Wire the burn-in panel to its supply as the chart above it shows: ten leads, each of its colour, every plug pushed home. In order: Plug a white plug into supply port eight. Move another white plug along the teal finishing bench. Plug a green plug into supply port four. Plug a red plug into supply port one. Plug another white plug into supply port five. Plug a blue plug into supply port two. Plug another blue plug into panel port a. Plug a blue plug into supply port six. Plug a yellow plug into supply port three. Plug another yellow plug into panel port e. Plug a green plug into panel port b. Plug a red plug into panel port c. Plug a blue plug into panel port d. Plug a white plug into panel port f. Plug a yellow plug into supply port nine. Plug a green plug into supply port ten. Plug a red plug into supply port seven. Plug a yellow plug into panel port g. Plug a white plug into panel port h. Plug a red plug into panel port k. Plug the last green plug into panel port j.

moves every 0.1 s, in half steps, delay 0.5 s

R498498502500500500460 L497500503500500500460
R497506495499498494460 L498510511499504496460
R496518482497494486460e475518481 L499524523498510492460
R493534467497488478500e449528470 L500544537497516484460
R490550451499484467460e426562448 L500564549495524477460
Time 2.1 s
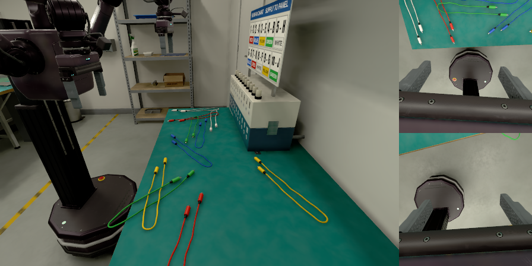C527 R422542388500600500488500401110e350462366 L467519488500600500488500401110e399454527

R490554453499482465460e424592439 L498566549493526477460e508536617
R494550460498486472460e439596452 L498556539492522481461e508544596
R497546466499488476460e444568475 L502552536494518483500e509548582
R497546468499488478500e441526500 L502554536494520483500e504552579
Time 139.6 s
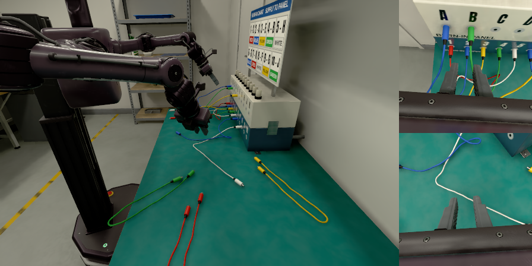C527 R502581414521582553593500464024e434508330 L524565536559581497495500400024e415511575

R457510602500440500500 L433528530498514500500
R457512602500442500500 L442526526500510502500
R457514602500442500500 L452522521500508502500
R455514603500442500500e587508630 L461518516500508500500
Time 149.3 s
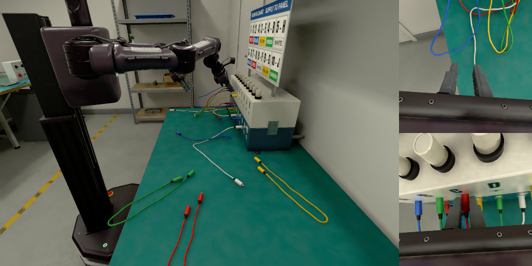C527 R548571519556579526501530405011e488518429 L485579553555582482469500405024e375515584

hold
R492496497500500500512
hold
hold
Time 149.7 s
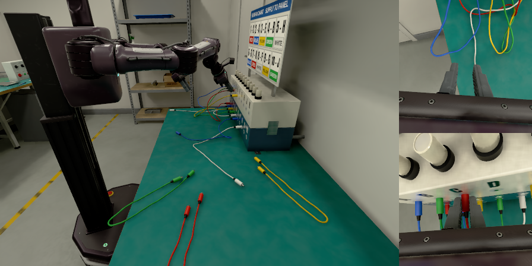C527 R548571519557578526501531405011e489518428 L485579553554582482468500405024e375515584

hold
hold
hold
hold
hold
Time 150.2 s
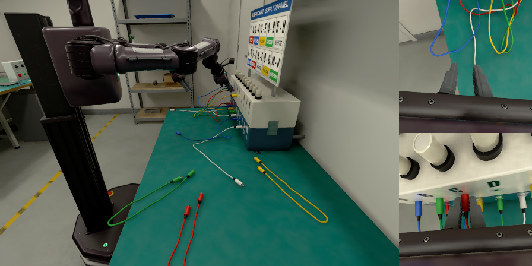C527 R548571519558578526501531405011e489518428 L485579553555582482469500405024e374515584

hold
hold
hold
hold
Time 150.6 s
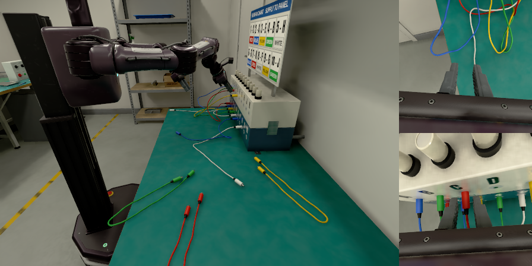C527 R547571519557578526501531405023e488518428 L485579553555582482469500405024e375515584

hold
R500498498
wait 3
R479488494
R459478490
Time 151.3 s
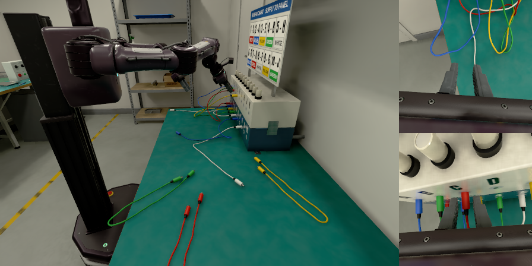C527 R547571519557578526501531405023e488518428 L485579553555582482469500405024e375515584

R442474481500494500500
R431478474498484500500
R426490463494466501500e514504438
R425504451492450501500e516508412
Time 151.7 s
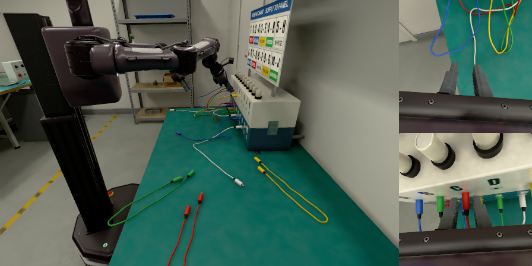C527 R547571519557578526501531405023e488518428 L485579553555582482469500405024e375515584

R428516442492438499500
R432524440492430497500
R432528440491426495500
R432530440491426495500
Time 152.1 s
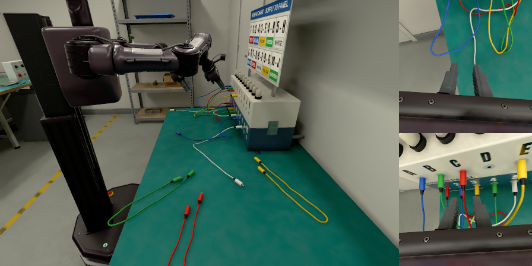C527 R534566515555578530510530405023e490519422 L485579553555582482469500405024e375515584

R432532440493428495500e479508408
R432532440493426493500e476506418
R432534440495426490500e473510428
R432536440497426492500e474508440
